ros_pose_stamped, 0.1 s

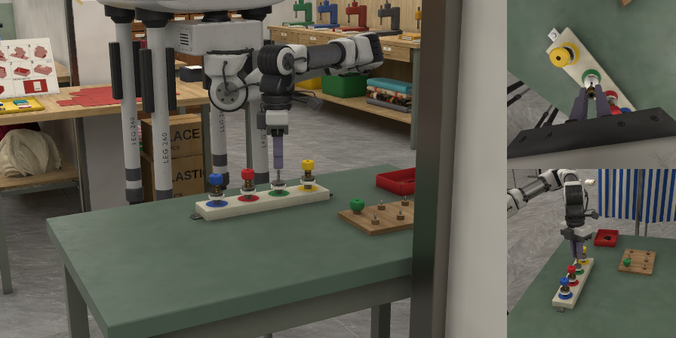R 605 -74 97, 1 0 -100, 85 -52 1, 15. Base. Camera 1895 -846 500, -84 46 -27, 49 87 -3
pose: {position: {x: 0.6048, y: -0.0738, z: 0.0971}, orientation: {x: 0.873, y: 0.488, z: 0.003, w: 0.002}}
gripper: {position: 0.0147}
base: {forward: 0.0000, left: 0.0000, turn_left: 0.000}

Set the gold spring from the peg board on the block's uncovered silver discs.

pose: {position: {x: 0.6038, y: -0.0741, z: 0.0941}, orientation: {x: 0.873, y: 0.488, z: 0.003, w: 0.002}}
gripper: {position: 0.0097}
base: {forward: -0.0001, left: -0.0001, turn_left: 0.000}
